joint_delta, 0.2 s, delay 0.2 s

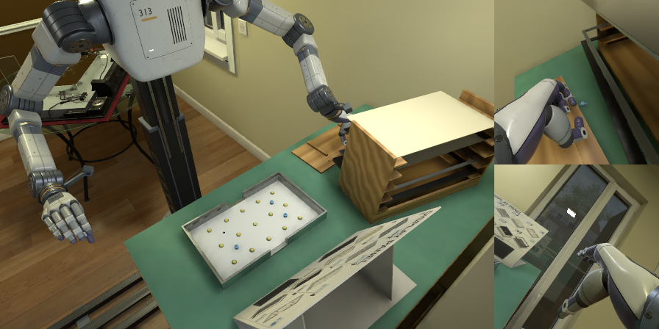R joints -42 34 20 111 10 19 28, 418 -420 172, 82 7 -57, 57 5 82, 96, tips 15 -12 123, 21 106 124, 4 106 125, -13 107 122, -28 104 102. L joints 23 58 -52 96 12 -74 134, 518 453 46, 36 -5 -93, -15 -99 0, 12, tips 18 -28 106, 18 -66 108, 6 -43 74, -10 -40 66, -22 -39 59. Torso joints 880. Base. Camera 993 -363 763, -60 43 -68, 62 79 -5

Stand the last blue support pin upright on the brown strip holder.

R499500501501500500500500t500500500r500500500l500500500 L514466504393496560487501t500500500i500500500m499500500r500500500l501500500 B500500500
